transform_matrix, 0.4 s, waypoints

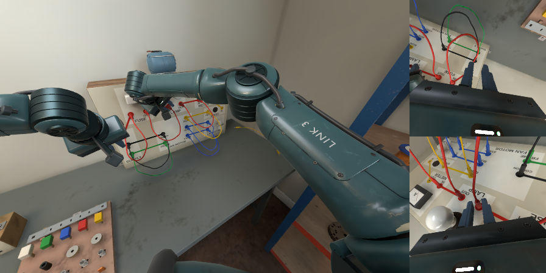R 685 -6 268, 71 -32 -62, -23 73 -64, 19. L 491 160 239, 60 4 -80, -31 93 -19, 19. Base. Head -14 35. Camera 115 -21 500, 79 -20 -57, -24 -97 0
right matrix: -0.663 -0.231 0.712 0.685 -0.603 0.729 -0.325 -0.006 -0.444 -0.645 -0.622 0.268; gripper: 0.019
left matrix: -0.737 -0.305 0.603 0.491 -0.355 0.934 0.038 0.160 -0.575 -0.186 -0.797 0.239; gripper: 0.019
base: 0.000 0.000 0.000
head: -0.244 0.612

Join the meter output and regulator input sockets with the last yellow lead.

right matrix: -0.686 -0.227 0.692 0.624 -0.559 0.773 -0.301 -0.009 -0.466 -0.593 -0.657 0.294
left matrix: -0.741 -0.288 0.606 0.487 -0.346 0.938 0.024 0.157 -0.576 -0.192 -0.795 0.245
head: -0.246 0.611
